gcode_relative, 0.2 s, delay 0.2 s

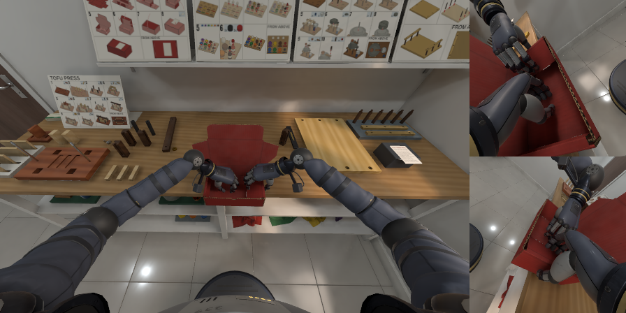R 477 -93 889, 2 13 -99, 8 99 13, 55, tips 15 14 125, 21 82 126, 4 85 125, -13 81 122, -27 82 109. L 484 35 856, 0 -2 -100, -6 100 -2, 18, tips 16 -33 122, 21 -66 124, 4 -67 124, -12 -69 121, -27 -72 110. Base. Head 0 48. Camera 126 0 1472, 67 0 -74, 0 -100 0

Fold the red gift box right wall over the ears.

T1 G91 G1 X-0.4 Y-3.0 Z-5.3 A-2.5 B0.3 C0.4 S41.1
T1 M100 (thumb) -0.1 3.0 -1.0
T1 M100 (index) -0.3 -3.8 -1.0
T1 M100 (middle) 0.0 -3.2 -1.0
T1 M100 (ring) 0.0 1.0 0.0
T1 M100 (little) 0.0 -1.1 0.0
T2 G91 G1 X0.0 Y0.0 Z0.0 A0.0 B0.0 C0.0 S28.1
